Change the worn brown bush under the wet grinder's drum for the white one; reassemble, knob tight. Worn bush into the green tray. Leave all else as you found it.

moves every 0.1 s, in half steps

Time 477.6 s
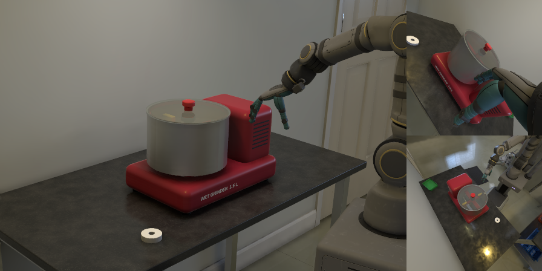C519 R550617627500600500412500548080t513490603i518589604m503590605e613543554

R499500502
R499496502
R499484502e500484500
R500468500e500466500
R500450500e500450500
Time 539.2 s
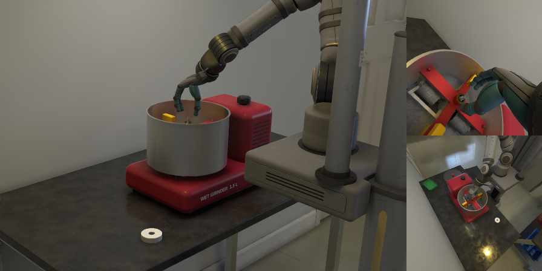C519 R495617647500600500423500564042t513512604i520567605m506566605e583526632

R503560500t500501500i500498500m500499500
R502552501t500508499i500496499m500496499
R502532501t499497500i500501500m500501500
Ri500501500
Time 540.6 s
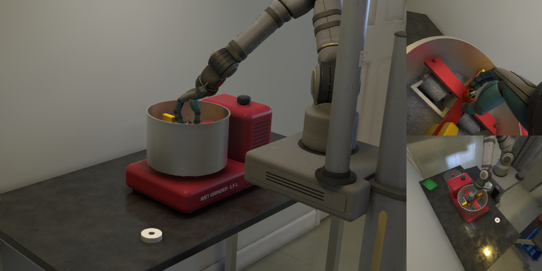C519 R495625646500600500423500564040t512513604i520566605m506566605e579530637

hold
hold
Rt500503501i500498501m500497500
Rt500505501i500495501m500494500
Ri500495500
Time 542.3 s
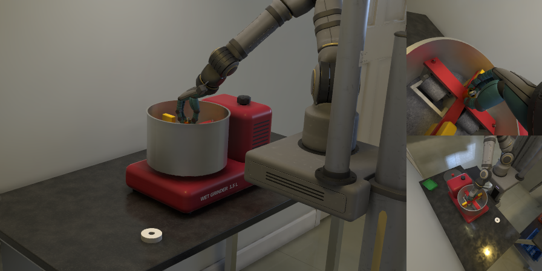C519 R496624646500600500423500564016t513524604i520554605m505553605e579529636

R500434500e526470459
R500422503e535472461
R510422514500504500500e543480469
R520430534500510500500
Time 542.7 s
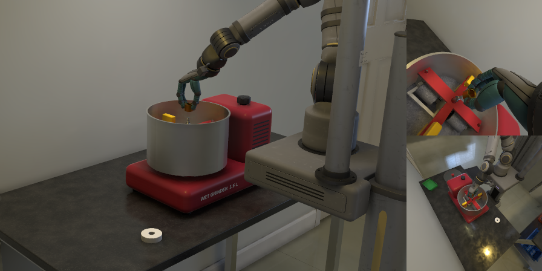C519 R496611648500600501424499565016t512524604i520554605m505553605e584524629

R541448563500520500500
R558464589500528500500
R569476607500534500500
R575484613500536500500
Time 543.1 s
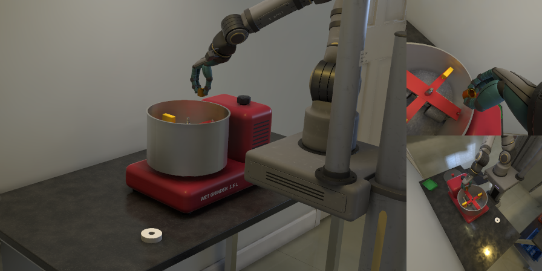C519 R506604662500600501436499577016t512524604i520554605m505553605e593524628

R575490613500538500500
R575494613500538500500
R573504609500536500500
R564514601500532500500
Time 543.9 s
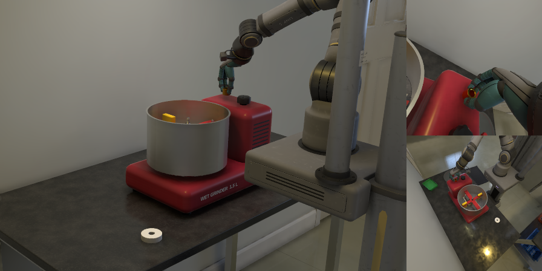C519 R523612689499600500461500592016t512524604i520554605m505553605e598528633

R500526500
hold
hold
R500500500
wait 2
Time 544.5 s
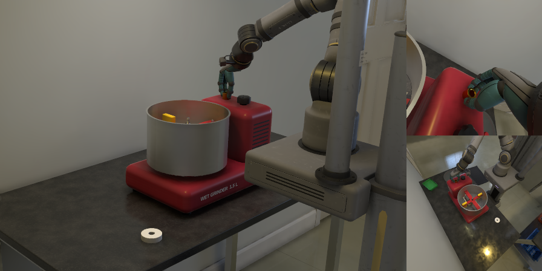C519 R523615689500600500461500592016t512524604i520554605m505553605e596529634

hold
Rt500505499i499497499m500498499
R499498502500498500500t499500500i500499500m500499500
Rt500499500i500501500m500501500
R500496503t500499500i500502500m500502500
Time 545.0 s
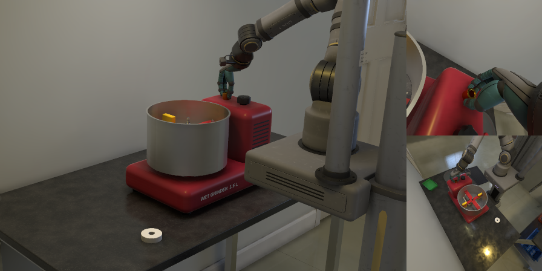C519 R523614689500600500461500592019t512522604i520554605m505554605e597529634

R502480501t501498500i500503500m500503500
R498460499t500498500i500503500m500503500
R490444486500504500500t500492500i500509500m500509500
R478442468500508500500t500487500i500514500m500514500
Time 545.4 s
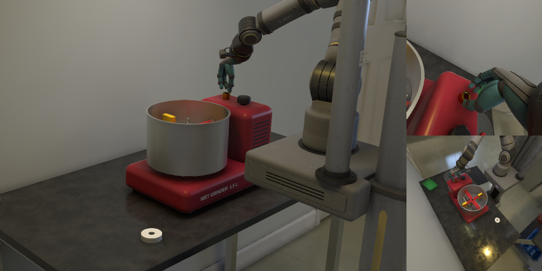C519 R523609688500600500461500592026t512519604i520558605m505558605e597527631

R459460440500514500500t501482500i500518500m500518500
R442480416498518499500t501485500i500515500m500516500
R430496398498522499500
R426502393500522500500t500495500
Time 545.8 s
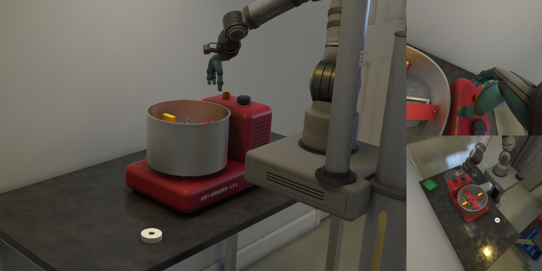C519 R513604673500600500472500596063t513501605i520577605m505578605e590522625

R428512394500522500500
R430522398500522500500
R435532404500520500500
R441536413500518500500
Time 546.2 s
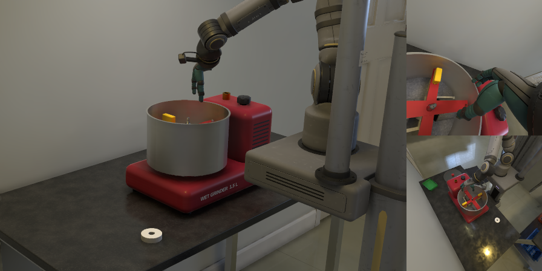C519 R501608655500600501485499599065t513500605i520578605m505578605e578522625

R453532431500514500500
R465524452497510500500
R482514473
hold
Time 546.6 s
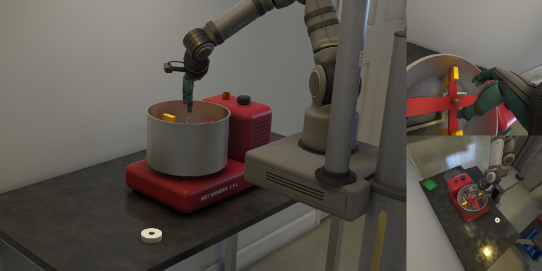C519 R496612647500600500490500600065t513500605i520578605m505578605e569526628

R500500497500500500500
hold
hold
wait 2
R499518502
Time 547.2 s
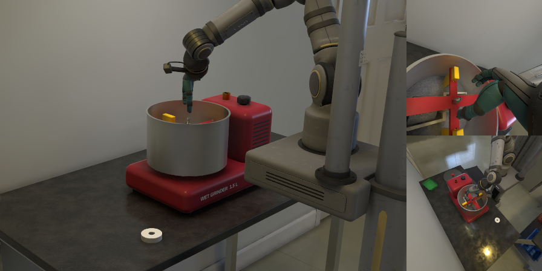C519 R495612647500600500490500600065t513500605i520578605m505578605e568526628

R499538502
R500558500
R500566500
R501570498
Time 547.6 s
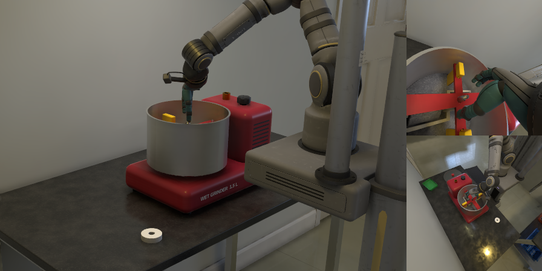C519 R495620647500600500490500600065t513500605i520578605m505578605e565529632

R502568501
R502562501
R502550501
R500532500
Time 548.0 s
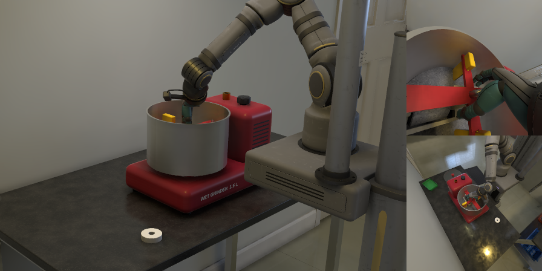C519 R496631647500600500490500600065t513500605i520578605m505578605e559534635

R500514500502500501500
hold
hold
hold
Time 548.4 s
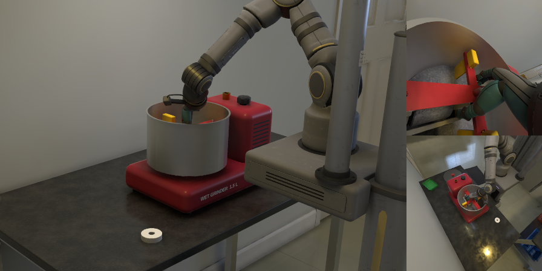C519 R495633647500600501490499600065t513500605i520578605m505578605e558535636

hold
R500500500
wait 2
Rt500504500i500495500m500495500
hold
Rt500504500m500495500
Rt500504500i500495500m500495500
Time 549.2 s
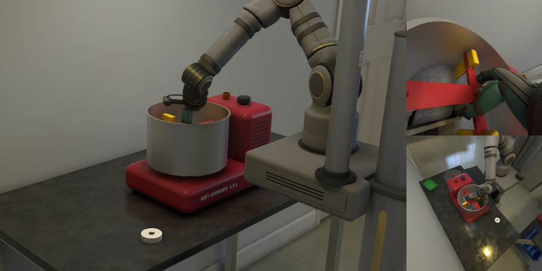C519 R495633647500600501490499600057t513503605i520573605m505573605e558535636

Rt500504500i500495500m501495500
Rt500504500i500495500m501495500
Rt500504500i500495500m500495500
Rt500504500i500495500m500495500
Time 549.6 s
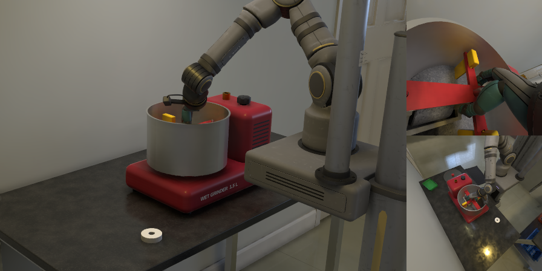C519 R495633647500600501490499600047t513508605i520567605m505568605e558535636

Rt500504500i500495500m500495500
Rt500504500i500495500m500495500
Rt500504500i499500500m500495500
Rt500504500i500501500m500495500
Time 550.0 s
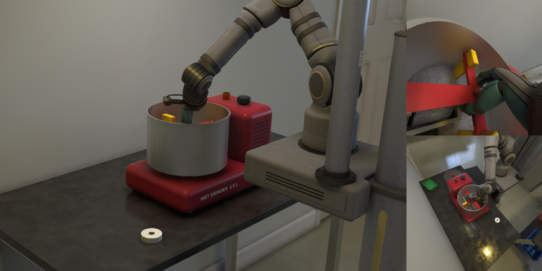C519 R495633647500600501491499600038t513512605i520565605m505562605e558535636

Rt500505500m500495500
Rt500505499i500496499m500497499
Rt501518496i499489498m500492497
Rt503530491i498484497m499486494
R502486501t503533489i499485497m499483493e508498503
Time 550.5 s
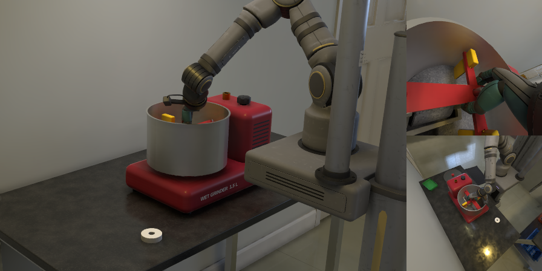C519 R495633647500600501490499600033t513515604i520561605m506561605e558535636

R502466501t503531490m499483494
R502440501t503529491
R499420502t503533488i498485496m499482493
R499406502t504537486i498483496m499480492
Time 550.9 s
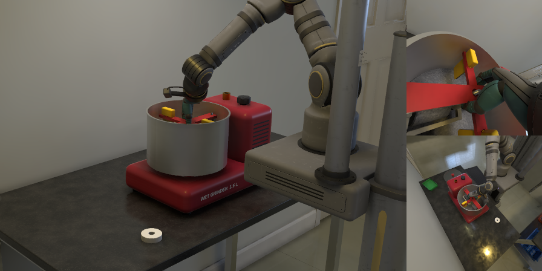C519 R495626647500600500490500600032t513515604i520561605m505560605e562532634

R500392500t504539484i498482495m499480491
R502392501m500480491
R502394501
R502400501
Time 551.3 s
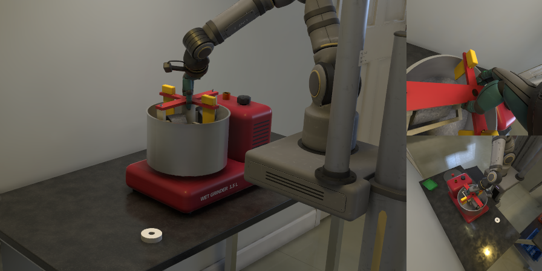C519 R495609647500600501490499600031t513516604i520560605m504559605e569524626

R500400500e532478468
R492404490500498500500e524484473
R481412475498492499500e512490479
R462434449500482500500e494496484
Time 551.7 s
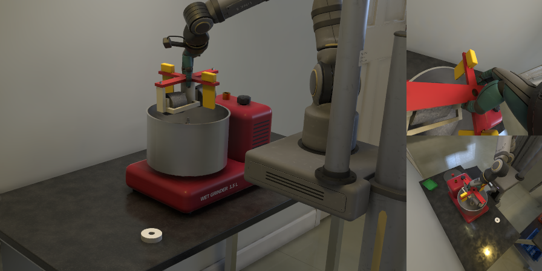C519 R494594645500600501489499599031t513516604i520560605m504559605e574521621

R442460423500472500500e472504498
R428484404500466500500e453514508
R421496396499462502500e440520512
R422500395499462502500t503538484e435524509
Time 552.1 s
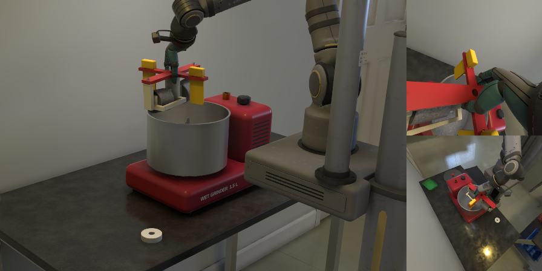C519 R485589633500600501474499597031t513516604i520560605m504559605e568522622

R424498396499462502500e432528504
R424498396500462500500e426530497
R423496397500462500500
R423502397500464500500
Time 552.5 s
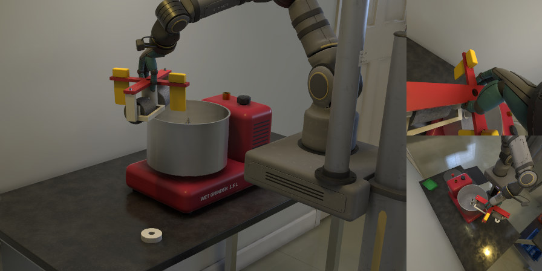C519 R469591612500600501450500587031t513516604i520560605m504559605e555528622

R424512399499464502500
R430534405499466502500
R441558417499470502500
R450582431499474502500
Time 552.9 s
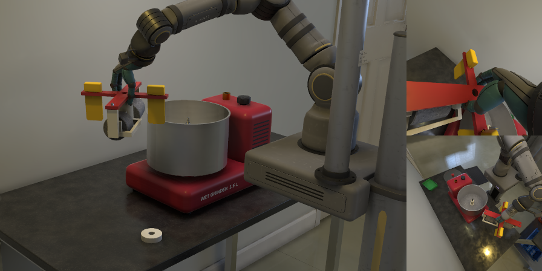C519 R456596595500600501434500575031t513516604i520560605m504559605e542535618

R458598441499478502500
R461606448499480502500t502538484
R462608449499482502500
R464608450499482502500
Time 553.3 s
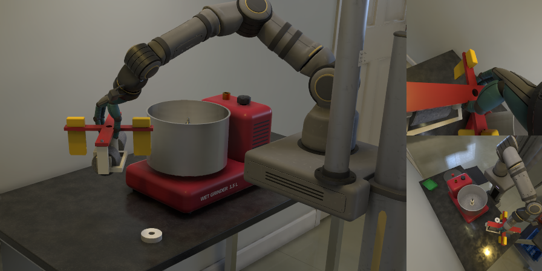C519 R449615585500600500425500566031t513516604i520560605m504559605e531546614

R464606450499482502500
R464606450499482502500
R463606452499482502500
R464608453499482502500
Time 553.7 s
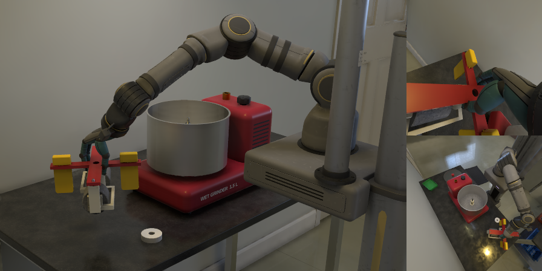C519 R442635576500600500418500557031t512516604i520560605m504559605e523559607

R468606456499482502500
R475600466499486502500
R485588480
R493570493
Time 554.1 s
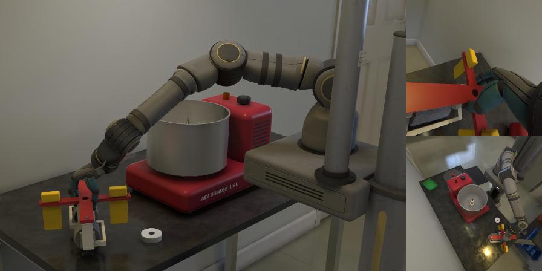C519 R437655569500600500413500550031t512516604i520560605m504559605e519573599

R499550502
R500530503
hold
R500510503
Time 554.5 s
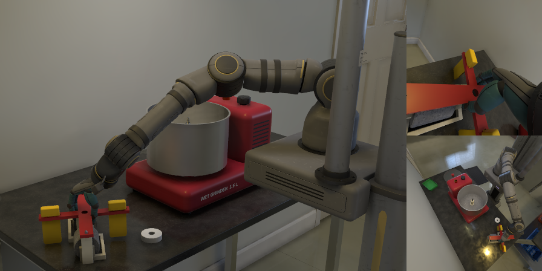C519 R437662568500600500413500550031t512516604i520560605m504559605e518578597

hold
hold
R502500501
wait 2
R502502501501498498500t502530491i498487497m500485494
Rt500511498i499495499m500494498
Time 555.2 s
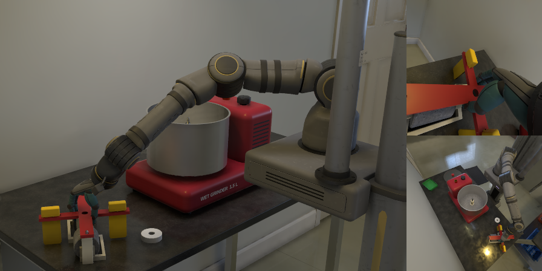C519 R437662568500600500413500550031t512516604i520560605m505559605e518578597

Rt500499500i500501500m500501500
R502500501500498500500t500499500m500501500
Rt500499500i500502500m500501500
R502500501t500498500i500502500m500502500
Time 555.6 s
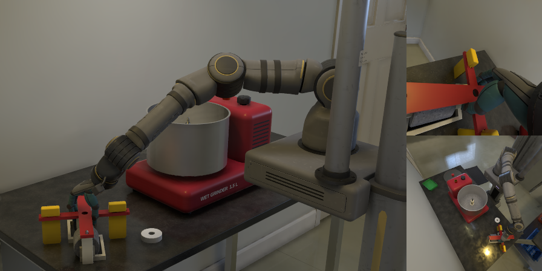C519 R437662569500600500413500549036t512513604i520562605m505562605e518578598

Rt500494499i500505500m500505500
R502496501t501490499i501512500m500512500
R502478501t501488500i501518500m500516500
R500456503t501488500i500517500m501516500
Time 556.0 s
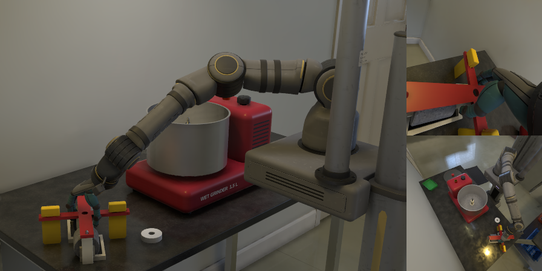C519 R437662568500600500412500548055t512505604i520574605m505572605e519578598

R500432503500502500500i500509500e501466516
R500420503498504499500t500496500i500502500
R505412511497510493500m500501500
R507414522496518488500
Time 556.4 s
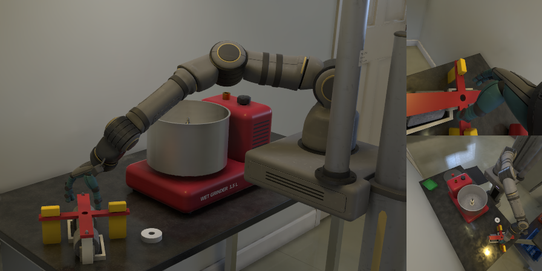C519 R437649569501600500414501550072t513497604i520582605m505582605e519571601

R513424534494526481500i500499500
R517436541490532476500
R521446544489534473500
R521448546488536472500
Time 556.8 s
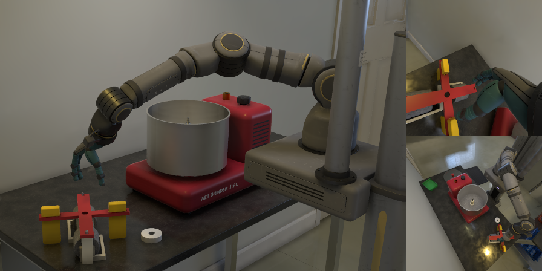C519 R440638575513599494425514564071t512497604i520581605m505582605e520567603

R525448544487536474500
R528448547486536475500
R534448546484536477500
R537450548484536477500
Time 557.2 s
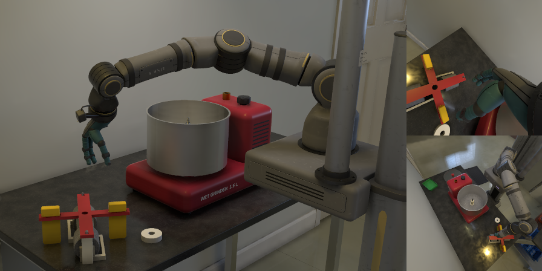C519 R445629582525595481443530577071t512497604i520581605m505582605e521565606

R543448547482534477500
R547448548480534479500
R552448548479534481500
R553450547478536482500
